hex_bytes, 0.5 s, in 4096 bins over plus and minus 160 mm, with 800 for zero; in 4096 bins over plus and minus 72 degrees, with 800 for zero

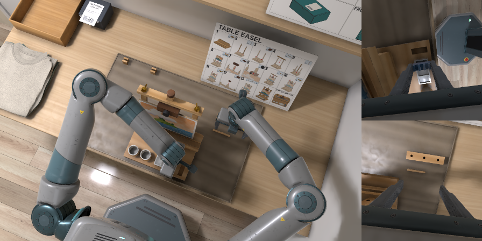R 197 1299 337, 0 100 0, 93 0 -36, 101. L -32 1365 211, -1 100 0, -38 0 -92, 49. Camera 1455, 0 96 28, 100 0 0

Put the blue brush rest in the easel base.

7FE8047FF80080080035A9327E989A8008007E8B22
